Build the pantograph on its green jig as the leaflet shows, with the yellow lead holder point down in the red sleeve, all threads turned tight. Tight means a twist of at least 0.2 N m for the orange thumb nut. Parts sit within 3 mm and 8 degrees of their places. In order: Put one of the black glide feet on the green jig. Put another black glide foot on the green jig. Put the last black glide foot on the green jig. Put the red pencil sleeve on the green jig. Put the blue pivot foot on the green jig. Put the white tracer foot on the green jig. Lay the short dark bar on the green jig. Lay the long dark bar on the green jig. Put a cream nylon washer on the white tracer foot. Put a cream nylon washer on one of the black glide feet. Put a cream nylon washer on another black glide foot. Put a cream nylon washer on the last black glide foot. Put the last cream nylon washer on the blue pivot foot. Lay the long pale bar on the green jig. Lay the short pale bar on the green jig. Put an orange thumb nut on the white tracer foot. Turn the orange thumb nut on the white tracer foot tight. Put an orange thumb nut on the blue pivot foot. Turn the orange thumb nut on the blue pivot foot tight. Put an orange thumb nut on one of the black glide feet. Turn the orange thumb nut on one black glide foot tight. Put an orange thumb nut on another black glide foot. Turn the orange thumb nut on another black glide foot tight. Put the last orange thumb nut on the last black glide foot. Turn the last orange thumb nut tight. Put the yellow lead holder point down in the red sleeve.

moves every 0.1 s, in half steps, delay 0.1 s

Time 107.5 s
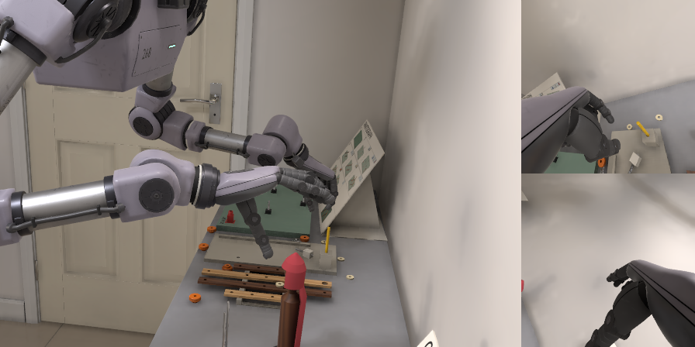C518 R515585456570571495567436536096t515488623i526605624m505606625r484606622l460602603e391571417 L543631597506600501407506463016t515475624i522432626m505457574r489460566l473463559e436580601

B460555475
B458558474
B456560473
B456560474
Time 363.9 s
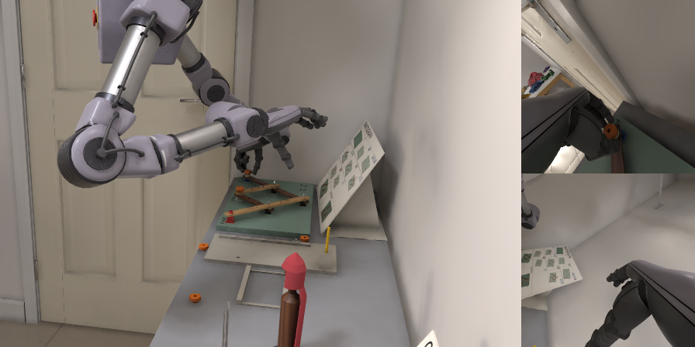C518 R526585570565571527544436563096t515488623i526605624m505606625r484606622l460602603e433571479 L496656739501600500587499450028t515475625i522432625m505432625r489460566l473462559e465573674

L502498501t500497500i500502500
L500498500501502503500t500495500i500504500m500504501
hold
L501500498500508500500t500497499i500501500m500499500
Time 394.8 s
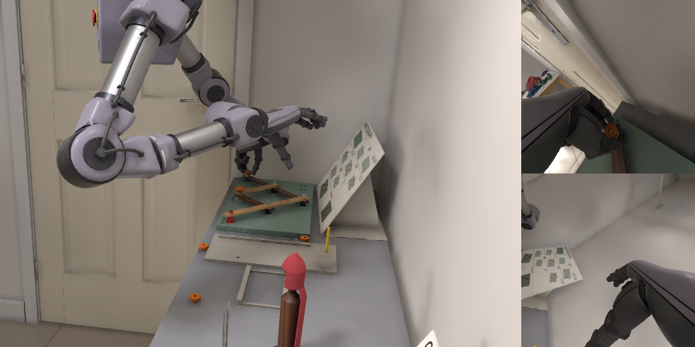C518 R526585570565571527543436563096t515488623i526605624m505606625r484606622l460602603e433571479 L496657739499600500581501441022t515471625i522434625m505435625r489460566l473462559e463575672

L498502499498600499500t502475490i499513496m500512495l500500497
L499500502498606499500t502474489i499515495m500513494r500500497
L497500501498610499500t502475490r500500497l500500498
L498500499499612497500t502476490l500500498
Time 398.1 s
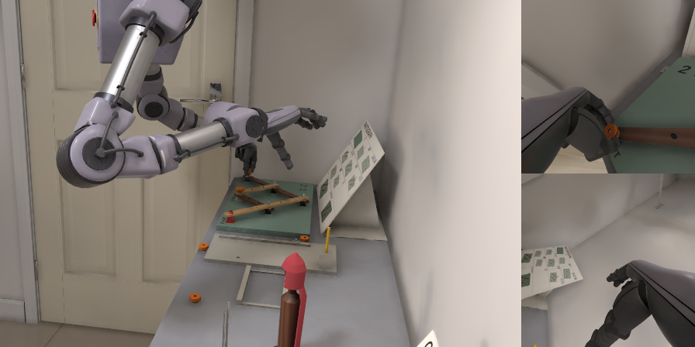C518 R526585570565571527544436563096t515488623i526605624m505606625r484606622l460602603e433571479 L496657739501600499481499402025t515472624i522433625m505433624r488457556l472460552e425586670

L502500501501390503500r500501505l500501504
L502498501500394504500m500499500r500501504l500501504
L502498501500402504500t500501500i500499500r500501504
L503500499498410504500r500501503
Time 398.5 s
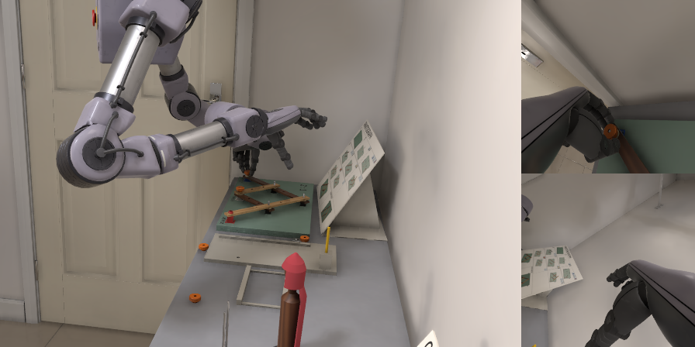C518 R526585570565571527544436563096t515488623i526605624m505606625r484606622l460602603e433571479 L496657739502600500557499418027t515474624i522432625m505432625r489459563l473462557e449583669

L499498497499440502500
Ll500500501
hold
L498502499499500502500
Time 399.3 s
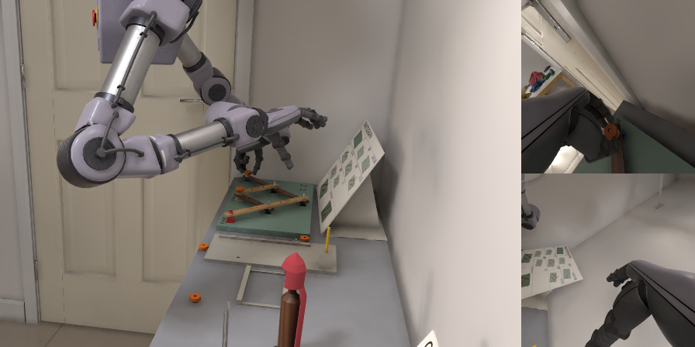C518 R526585570565571527544436563096t515488623i526605624m505606625r484606622l460602603e433571479 L496657739501600500587500450028t515474624i522431625m505431625r489460566l473462560e466573674

L500500500499500502500m500505500
Li500504500
L501500498500504500500t500497501
L501502498500532500500t501490498i500505499m500505498l500500499
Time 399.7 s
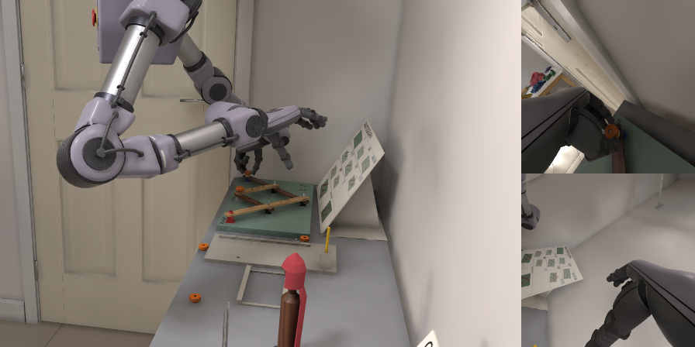C518 R526585570565571527544436563096t515488623i526605624m505606625r484606622l460602603e433571479 L496657739500600500587500450022t515472624i522435625m505435625r489460566l473462560e467572674

L499502497500566500500t502476492i499512496m500511495r500500497l500500497
L497502497500588500500t503471488i499515495m500514494
L496502498500602500500t502478491i499513495m500511495r500500497
L498500499499606497500t501480493i499514496m500512496r500500497l500500498
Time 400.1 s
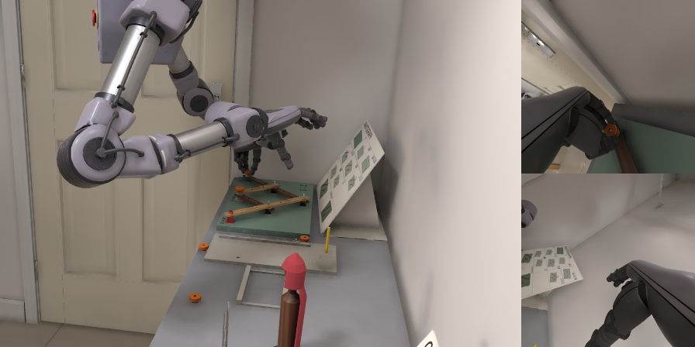C518 R526585570565571527544436563096t515488623i526605624m505606625r484606622l460602603e434571479 L496657739499600500560500420018t516469624i522435625m505436625r489460563l473462557e451582669

L498500499499608497500t501483494i499512496m500511496l500500498
L498500499501610498500t501484495i499511497m500510497r500500497l500500498
L499500497499610497500t500486496i499509498m500508497r500499497l500500498
L498500499498608499500t500488497i499508498m500507498l500499498
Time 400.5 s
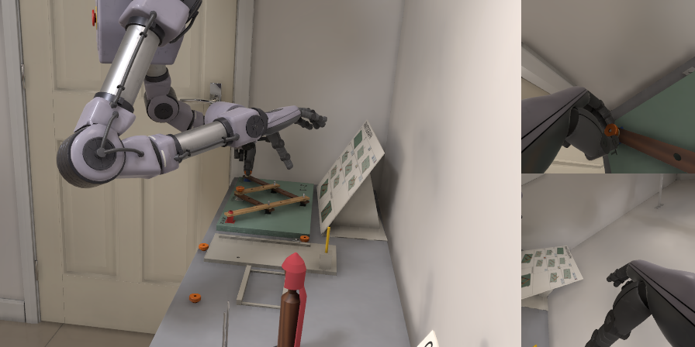C518 R526585570565571527544436563096t515488623i526605624m505606625r484606622l460602603e434571479 L495657739499600500487500401018t516469624i522436625m505437625r489460560l473462555e428586669

L498502499499600497500t500490497i499507498m500506498r500499498l500499498
L498502499499592497500t500491497i500506498m500505498r500499498l500499498
L496502500498586499500t500492498i500505499l500499498
L497502501498582499500t500493499m500504499r500499499
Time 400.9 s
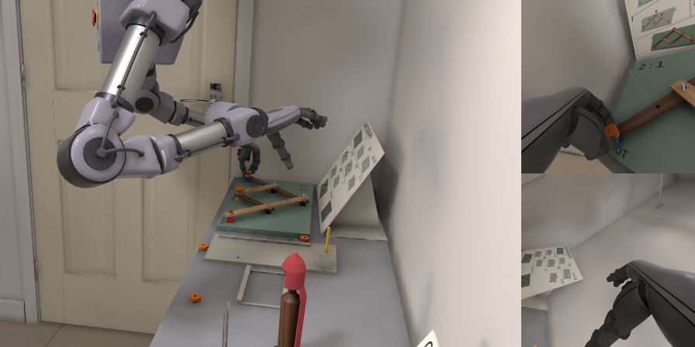C518 R526585570565571527544436563096t515488623i526605624m505606625r484606622l460602603e434571479 L495657739499600501423500436019t515470624i522436625m505437625r488459557l473461552e415582677

L497502501498584499500t501489497i499507498m500506498r500499499l500499499
L498502499497582501500t501488497
L498500499497584501500t500490497i500506498m500505498
L498500499496560498500
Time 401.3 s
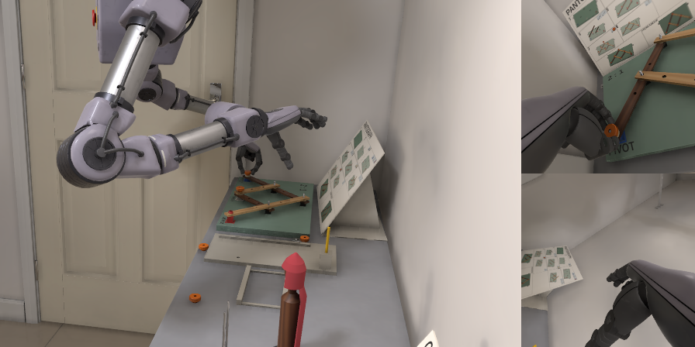C518 R526585570565571527544436563096t515488623i526605624m505606625r484606622l460602603e433571479 L495657739499600501401499490019t515470624i522436625m505437625r488457556l472460551e417575688

L498500499t500491498
L498500499498506499500t500490497
Lt501488497
hold
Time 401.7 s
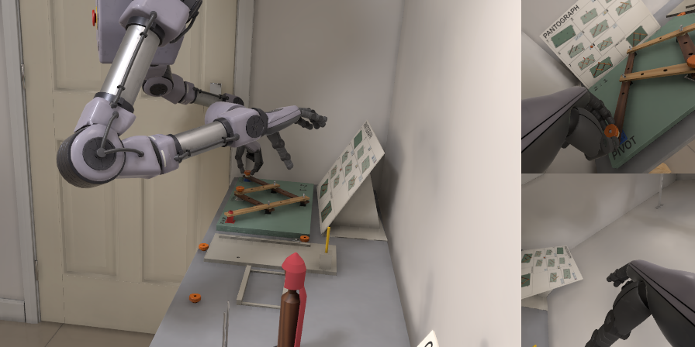C518 R526585570565571527544436563096t515488623i526605624m505606625r484606622l460602603e433571479 L495657739500600500401500517019t515471624i522436625m505437625r488457556l472460551e422572693

Lt501489497
Lt500495499i500503499m500502499
L500500500498498499500t500501500i500501500m500501500
L500502500499476502500i500499500m500499500
L500502500499442502500t500501500
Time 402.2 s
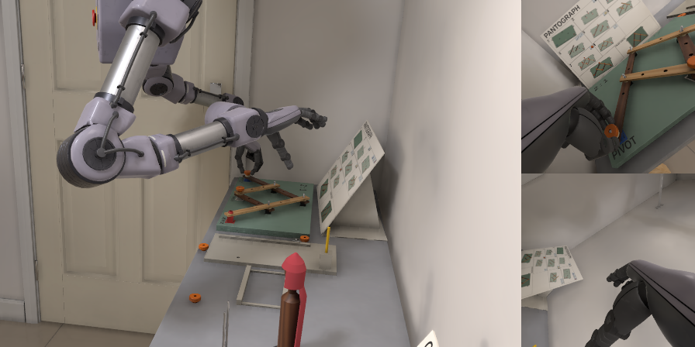C518 R526585570565571527544436563096t515488623i526605624m505606625r484606622l460602603e433571479 L495657739500600500401500514021t515472624i522435625m505436625r488457556l472460551e422572693

L497502497500422500500t500501500i500499500m500499500
L500502496501418498500t500502500i500498500m500498500
L503500499503418499500i500497500m500498500
L503500499503416499500t500501500
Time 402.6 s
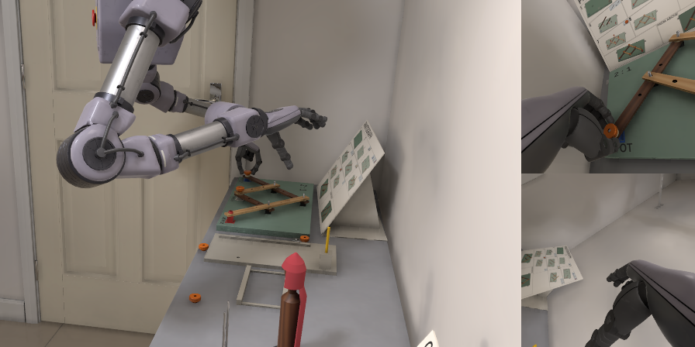C518 R526585570565571527544436563096t515488623i526605624m505606625r484606622l460602603e433571479 L495657739499600499408499461025t515473624i522433625m505434626r488457556l472460551e414577685

L503500499502414501500i500499500
L503500497502410501500m500499500r500501503l500501502
L505500498504400502500r500502504l500502504
L504500500504394502500
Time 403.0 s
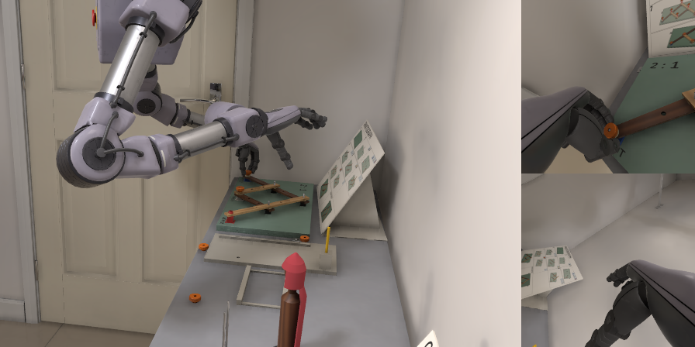C518 R526585570565571527544436563096t515488623i526605624m505606625r484606622l460602603e433571479 L495657739500600498449498414027t515474624i522432625m505432626r488458557l472460552e417584674

L504498502504390502500r500501503
L504498502502392501500l500500501
L504498502501390503500t500501500r500500504l500500503
L504500502501392503500r500500504l500501503
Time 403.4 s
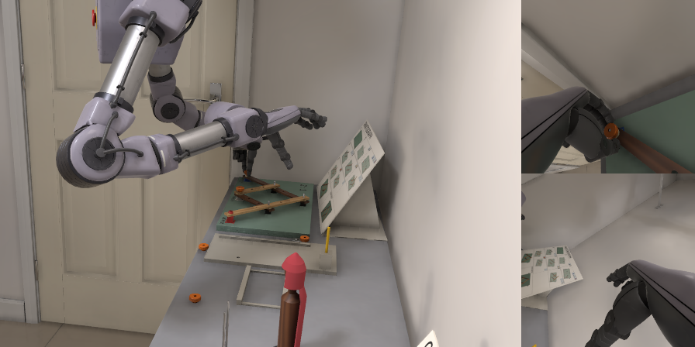C518 R526585570565571527544436563096t515488623i526605624m505606625r484606622l460602603e433571479 L495657739501600499526499403027t515474624i522432625m505432626r489459561l473462555e435586668

L504498502501400503500r500500504l500501503
L502498501500408504500l500500502
L501498498500430504500
L501496498499464502500l500500501
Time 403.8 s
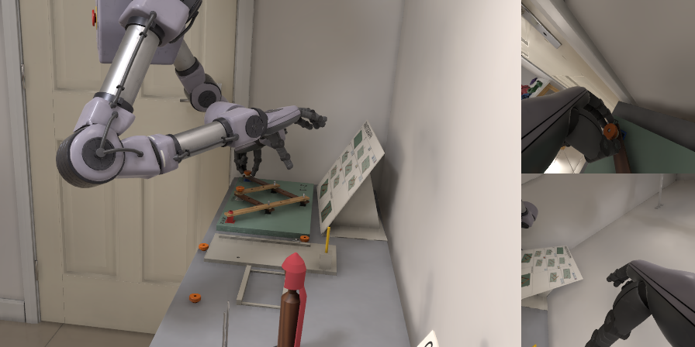C518 R526585570565571527544436563096t515488623i526605624m505606625r484606622l460602603e433571479 L496657739500600500582499443028t515475624i522432625m505432626r489460565l473462559e460577672

hold
L496500498
Lr500500501
Lt500497500i500503500m500504500
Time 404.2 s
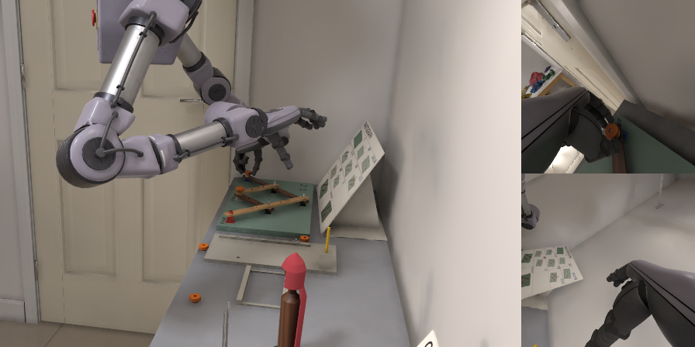C518 R526585570565571527544436563096t515488623i526605624m505606625r484606622l460602603e433571479 L496657739500600499587500450028t515475624i522432625m505432626r489459565l473462559e466573674

L500500500502502501500t500496500i500505500m500505500
L501500498t500496500
L503500499i500502500m500502499
L502500501500520500500t501487496i500506498m500506497r500500498l500500498
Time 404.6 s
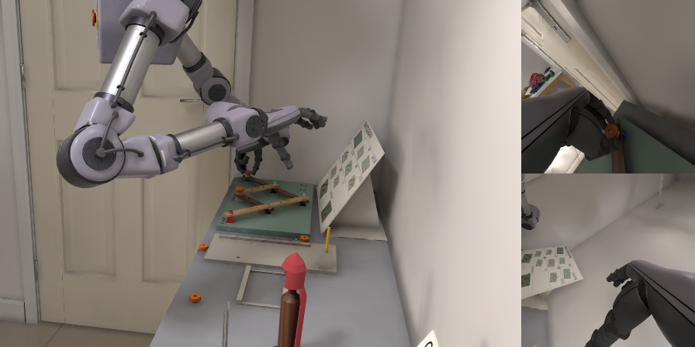C518 R526585570565571527544436563096t515488623i526605624m505606625r484606622l460602603e433571479 L496657739500600500586500449022t515472624i522435626m505436626r489459566l473462559e466573673

L502500501500552500500t502477492i499512496m500511495r500500497
L497502497499576502500l500500497
L497500497498592499500i499513496m500512496r500500497
L500500500498602499500t502481494r500500497l500500498
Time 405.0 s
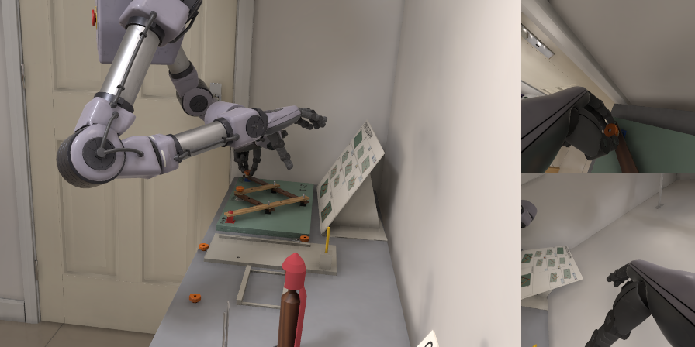C518 R526585570565571527544436563096t515488623i526605624m505606625r484606622l460602603e434571479 L496657739499600500559501419018t515469623i522435625m505437625r489459563l473462557e454581670

L498500499501608498500t502482494i499512496m500511496l500500498
L499500497499606497500t501484495i499510497m500509496r500500497l500500498
L499500497499608497500t501487496i499508498m500507497l500500498
L500500500499608497500t500489497i499507498m500506497r500499497l500499498
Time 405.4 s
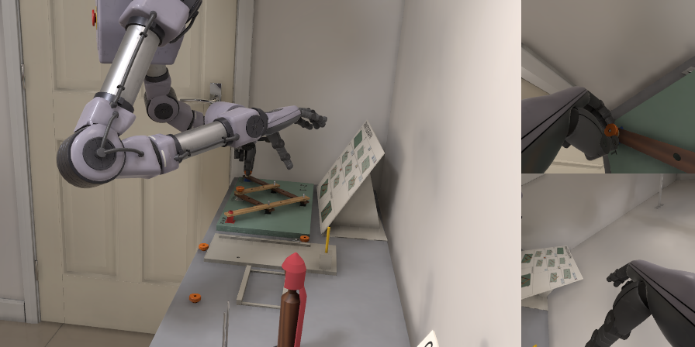C518 R526585570565571527544436563096t515488623i526605624m505606625r484606622l460602603e434571479 L495657739499600500486500401018t515470624i522436625m505437625r489459560l473462554e430586668

L500500500499602497500t500491498i500506499m500505498r500499497l500499498
L500498500498598499500t500493498l500499498
L500498500498590499500r500499498
L500500500498586499500m500505498l500499499
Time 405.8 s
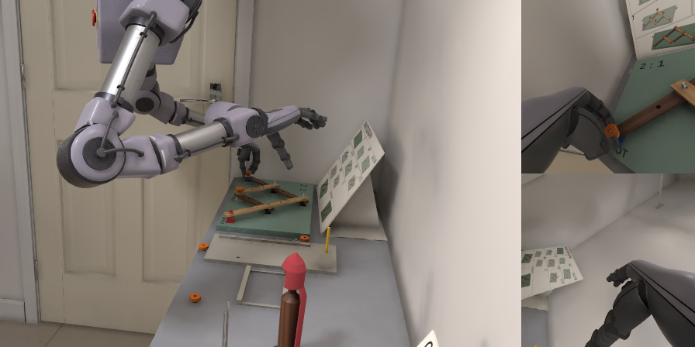C518 R526585570565571527544436563096t515488623i526605624m505606625r484606622l460602603e434571479 L495657739498600501424499435020t515470624i522436626m505437625r488458557l473461552e416583676

L499500502496584498500i500505498m500504498r500499499
L499500502496582498500l500499499
L499500502496584498500t501490497i500505498m500504498
L500498500498564499500t501486496i499508498m500507498
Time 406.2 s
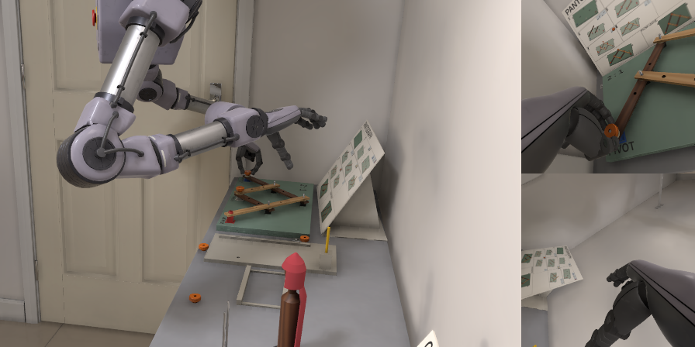C518 R526585570565571527544436563096t515488623i526605624m505606625r484606622l460602603e433571479 L495657739499600501401499490020t515471624i522435625m505437625r488457556l472460551e416576687

L503496499498534499500t501482494i499511497m500509497
L501498498t500479493i499512496m500510496
Lt500480493m500509496
L500500500498500499500t500482494i499510497m500508497
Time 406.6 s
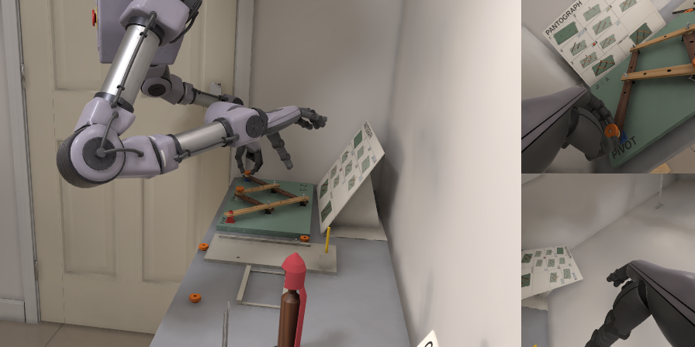C518 R526585570565571527544436563096t515488623i526605624m505606625r484606622l460602603e433571479 L495657739499600501401499512018t516470624i522436625m505438625r488457555l472460551e421573692

Lt501483495i499509497m500507497
Lt500484496i499508498
Lt500486496m500506498
Lt500493498i500504499m500503499
L501500498t500500499i500501500m500501500
L501500498500482500500i500499500m500499500
L499502497500448500500t500500499
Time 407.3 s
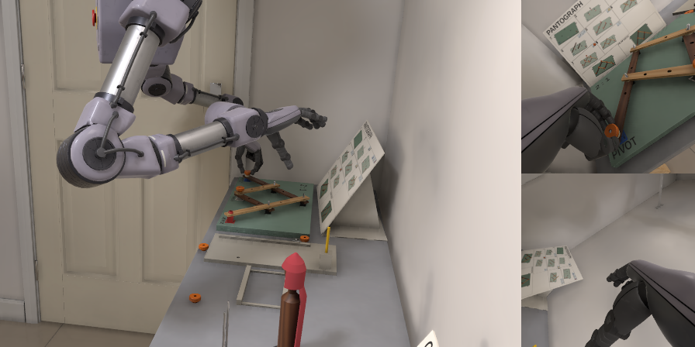C518 R526585570565571527544436563096t515488623i526605624m505606625r484606622l460602603e433571479 L495657739500600500401500512020t515472624i522436625m505438625r488457555l472460551e421573692

L499502497500426500500t499500500i500499500m500499500
L500502496501418498500t500501500i500499499m500499499
L503500499503418499500t500503500i500497499m500498499
L503500499503416499500t501502500i500497500m500498499
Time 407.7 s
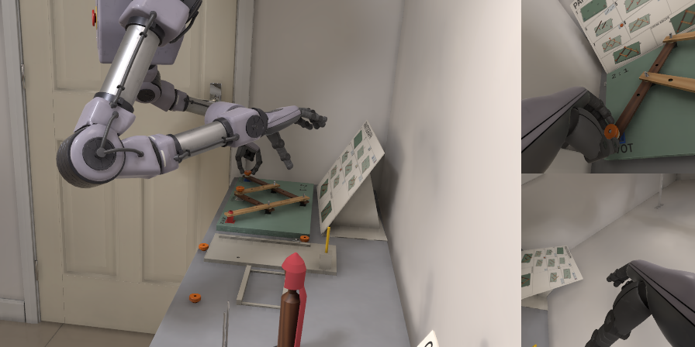C518 R526585570565571527544436563096t515488623i526605624m505606625r484606622l460602603e433571479 L495657739499600499406499467023t515473623i522434625m505435626r488457555l472460551e414577685

L503500499503410499500t500501500i500498500
L503502499502408501500
L503500499502402501500i500501500
L504500502502398501500
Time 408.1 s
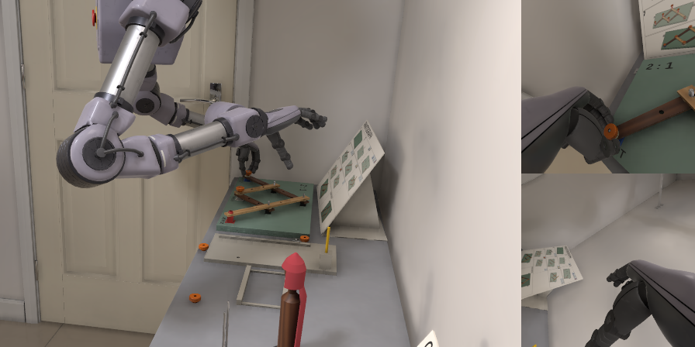C518 R526585570565571527544436563096t515488623i526605624m505606625r484606622l460602603e433571479 L495657738500600499444499417028t515475623i522432625m505433625r488457555l472460551e418584674

L502500501504400502500
L502500501501398503500
L502500501501398503500m500499500r500501502l500501502
L502498501501414503500i500499500r500501503l500501503
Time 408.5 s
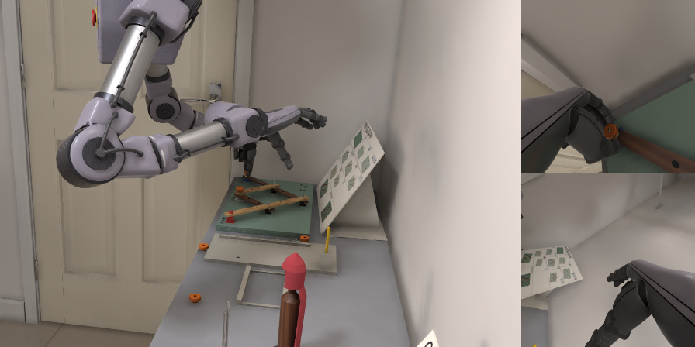C518 R526585570565571527544436563096t515488623i526605624m505606625r484606622l460602603e433571479 L496657739501600499513499401027t515474623i522432625m505433625r488457555l472460551e434586668

L503498499501456503500r500501503
Lr500501503l500501502
Ll500501502
Lt500500501r500501503l500501503
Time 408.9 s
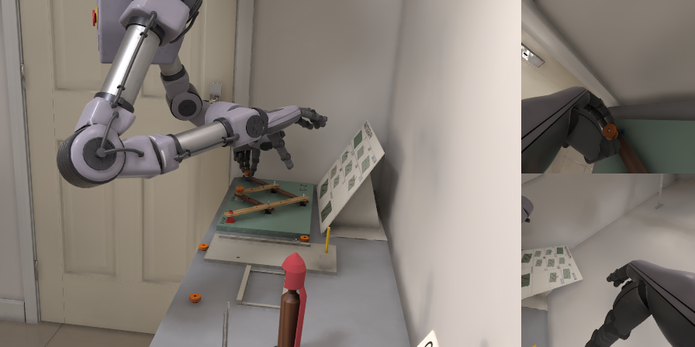C518 R526585570565571527544436563096t515488623i526605624m505606625r484606622l460602603e433571479 L496657739501600500550500413028t515474623i522432625m505432625r488459559l473461554e446584668

Lt500499501i500502501m500502501r500501506l500501505
L499500502499500502500t500496501i500505501m500506501r500501506
L497500501t500492500i499508500m500509500l500500503
L500500500500502500500t500495500m500501500
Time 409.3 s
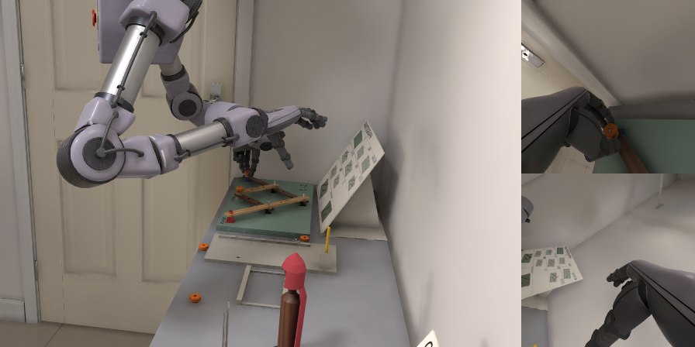C518 R526585570565571527544436563096t515488623i526605624m505606625r484606622l460602603e433571479 L496657739500600500550500413026t515474624i522433626m505433626r489460565l473463558e447584668

Lt500499500i500503499m500502499
L501500498500502500500t502485495i499509497m500508496r500500499l500500499
Lt504469487i499517493m500517492r500500497l500500497
Lt505458478i498524490m500523488
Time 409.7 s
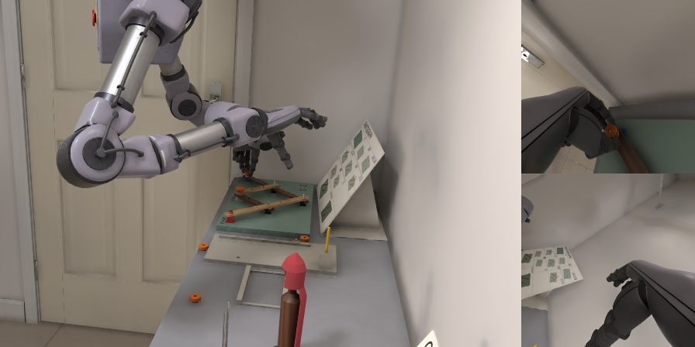C518 R526585570565571527544436563096t515488623i526605624m505606625r484606622l460602603e433571479 L496657739500600500549500413020t515470625i522436626m505436626r489460566l473462559e446584668

L501500498500512500500t505460479m500522489r500500497
L501500498500536500500r500500497l500500498
L498502499500554500500l500500498
L498502499500560500500i498524490r500500497l500500498
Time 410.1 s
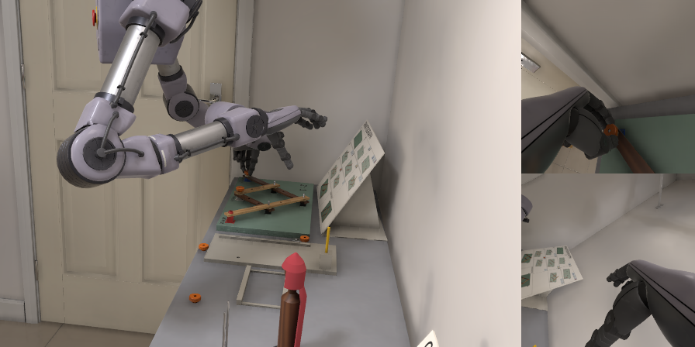C518 R526585570565571527544436563096t515488623i526605624m505606625r484606622l460602603e433571479 L496657739499600500538500407017t515468624i522436625m505437625r489460562l473462556e443585668

L498500499498562499500r500500497l500500498
L498500499498562499500
L498500499500562500500r500499498l500499498
L498500499500562500500
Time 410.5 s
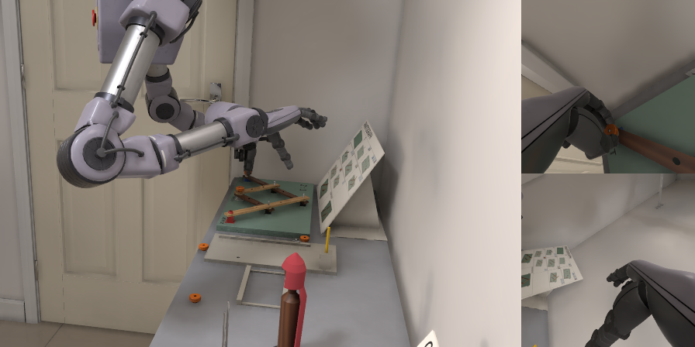C518 R526585570565571527544436563096t515488623i526605624m505606625r484606622l460602603e434571479 L496657739499600500495500400017t516468624i522436625m505437625r489460559l473462554e430586669

L498500499498562499500t503462480i498523491m500520490r500499498l500499498
L500500500498562499500
L500500500499562497500
L498500499499562497500t501463481r500498499l500499499
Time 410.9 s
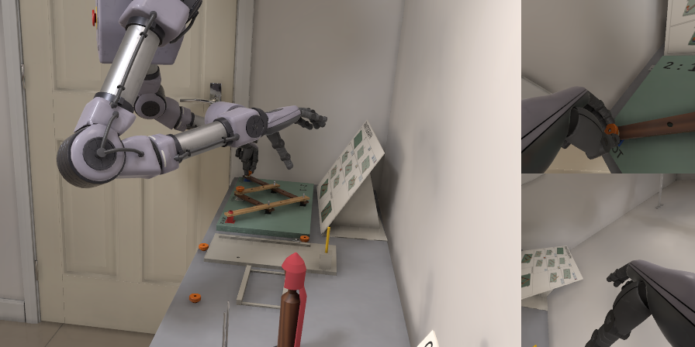C518 R526585570565571527544436563096t515488623i526605624m505606625r484606622l460602603e434571479 L495657739499600500452499413016t517468624i522436626m505437625r488459557l473461552e420585672

L498500499498562499500
L500500500498562499500
L500500500500552500500
L501500498500528500500
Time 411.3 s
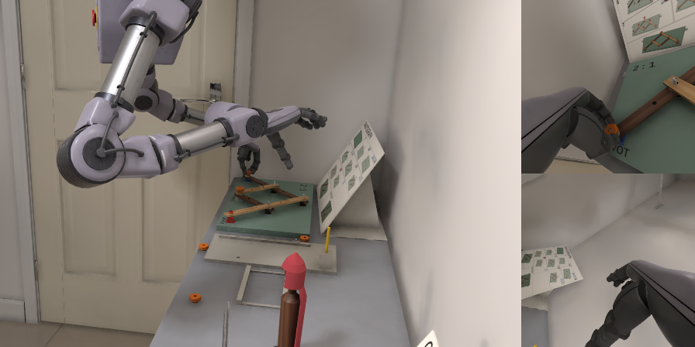C518 R526585570565571527544436563096t515488623i526605624m505606625r484606622l460602603e433571479 L495657739500600500419500442016t518468624i522436626m505438625r488457556l472460551e414581679

Lt499464482m500519491l500499500
hold
hold
Lt498479492i499513496m500511496
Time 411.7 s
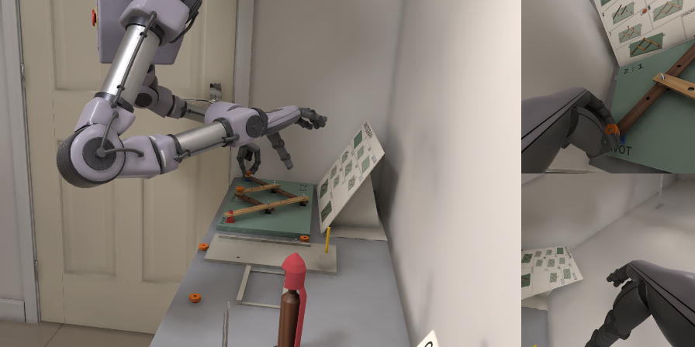C518 R526585570565571527544436563096t515488623i526605624m505606625r484606622l460602603e433571479 L495657739500600500412500452016t518468624i522436626m505438625r488457556l472460551e414580681

Lt500498500i500501500m500501500l500501500
Lt500501500i500499500m500499500
hold
Lt499500499i500499499m500499499
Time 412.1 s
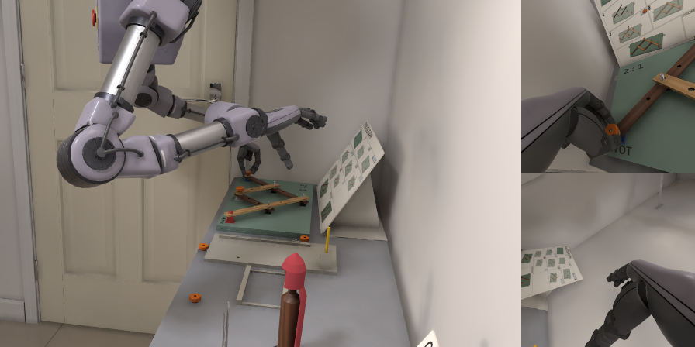C518 R526585570565571527544436563096t515488623i526605624m505606625r484606622l460602603e433571479 L495657739500600500412500452020t519470624i522435626m505437626r488457556l472460551e414580681

Li500499500m500499500
Lt499503500i500496500m500496500
L500500500t497507500i500495500m500493500r500502504l500501504
Li500497500m500493500r500501505l501502505
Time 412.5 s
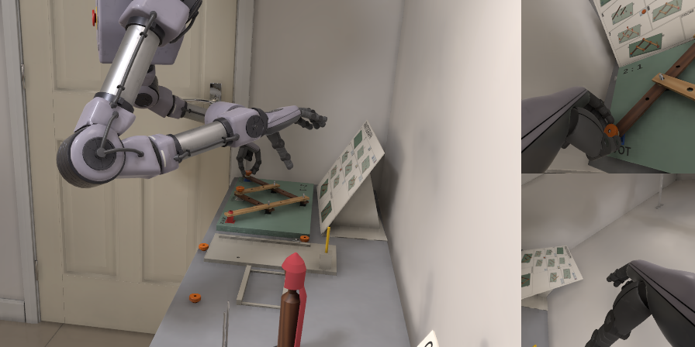C518 R526585570565571527544436563096t515488623i526605624m505606625r484606622l460602603e433571479 L495657739500600500412500452025t519472624i522432626m505433625r488457556l472460551e414580681

Lt497503501m500497500r500501505l501502505
Lt498500500m500501500r500501506l500501505
Lr500501505
L498488499r500501504l500500503
